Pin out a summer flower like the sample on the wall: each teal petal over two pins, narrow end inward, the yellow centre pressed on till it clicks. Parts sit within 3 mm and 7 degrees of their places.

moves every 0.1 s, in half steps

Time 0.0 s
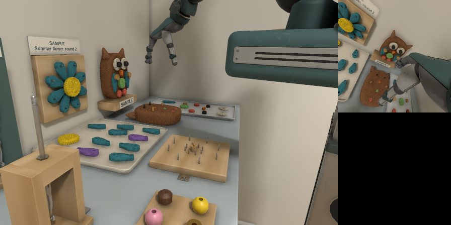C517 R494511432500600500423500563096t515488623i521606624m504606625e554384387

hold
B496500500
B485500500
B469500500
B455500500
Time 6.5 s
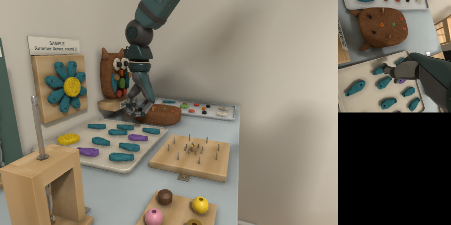C517 R469551405441580491579560512000t556554612i520537569m505540610e537429376

R463530519500576500500i501505494
R475526514500552500500i500504495
R485522508500530502500
R491520504500518502500i500501499
R495512503
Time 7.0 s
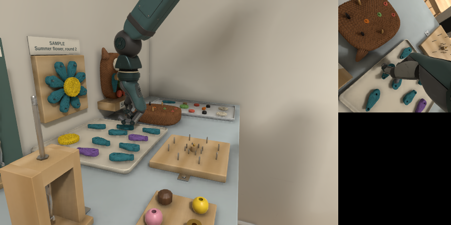C517 R464557409441580512578560484000t556554612i520542563m505540610e533439376

R499504502500502500500
hold
hold
R504512499500504500500t501497501
R506524501500506500500
R504530501t501497501
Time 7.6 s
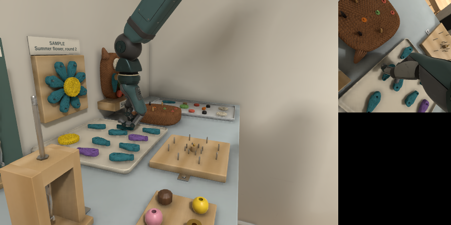C517 R465560409442580514578560481000t557552613i521542563m505540610e532442377

R500528502500502500500t501497501
R502526500
R502520500
R500514500
Rt501498500
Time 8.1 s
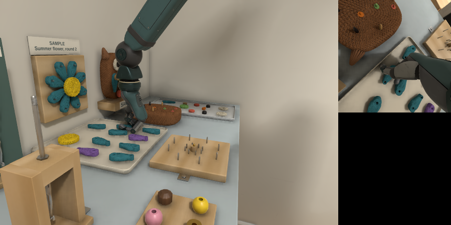C517 R465564409442580515578560480000t558549613i521542563m505538608e531445377

Rt501497501
hold
R498510500t501497500
R498502500t500499500
R498496500t500501500m500501501
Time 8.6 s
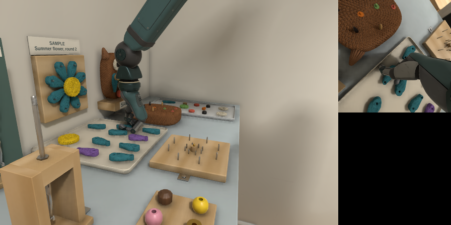C517 R465564409443581514578559480000t559545614i521542563m505537608e531445377

R498496500t500502499
hold
Rt500501500
R500500500500500500500t493506500m500502500
hold
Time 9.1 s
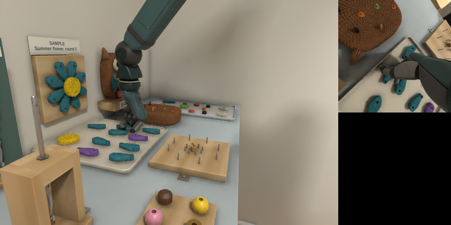C517 R465564409442580515578560480000t558547614i521542563m505538609e532445377

Rt494505501m500501501
Rt494506500
Rt494506499
Rt494506500
Rt494505500
